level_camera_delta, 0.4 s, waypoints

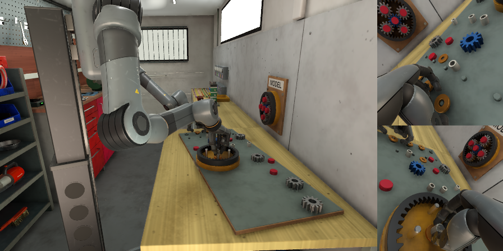R 112 368 840, 0 100 0, 66 0 75, 10, tips 17 35 123, 25 62 124, 6 60 124, -14 43 56. L 45 404 1191, 0 100 0, -99 0 11, 27, tips 17 -17 108, 27 -76 110, 6 -44 75, -13 -40 67. Base. Camera 1278, 0 29 96, 100 2 0

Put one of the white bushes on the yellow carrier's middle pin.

R499500500500500500490t502514495i499490497m500492497r500500500 L499502500500500500499t500498500i500501500m500500500r500500500
